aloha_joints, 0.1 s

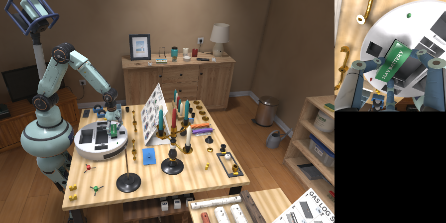R joints 20 21 115 3 40 158, 408 -147 116, -1 1 -100, -100 1 1, 73, tips 0 -21 146, 49 27 146, -48 29 146. Torso joints 319. Base. Camera 499 -1490 1080, 16 83 -53, 98 -18 2
[0.349, 0.371, 2.014, 0.047, 0.696, 2.762, 0.51, 0.000, -0.021, 0.146, 0.049, 0.027, 0.146, -0.048, 0.029, 0.146, 0.319, 0.000, 0.000, 0.000]

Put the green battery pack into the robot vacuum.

[0.348, 0.372, 2.017, 0.045, 0.691, 2.764, 0.41, 0.000, -0.007, 0.140, 0.041, 0.015, 0.145, -0.045, 0.020, 0.145, 0.319, 0.000, 0.000, 0.000]
